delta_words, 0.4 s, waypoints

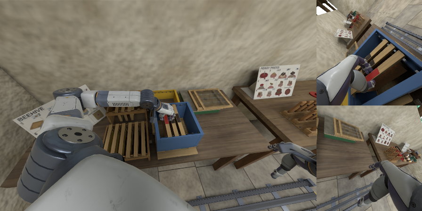R 445 438 130, 0 100 0, 58 0 81, 96, tips 15 -12 123, 24 106 124, 7 107 125, -10 40 66, -22 39 60. L 50 530 398, -1 99 15, -99 1 -13, 25, tips 14 -26 124, 23 -66 125, 7 -66 125, -10 -43 56, -22 -42 51. Base. Head 36 46. Camera 743, 0 72 70, 100 0 0

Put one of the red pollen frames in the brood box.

R right 0t500501500i500500500m500500500r500500500l500500500 L up 25 tipaway 0 open 2t500500500i500499500m500498500r500500501l501501501 B500500499 E499500
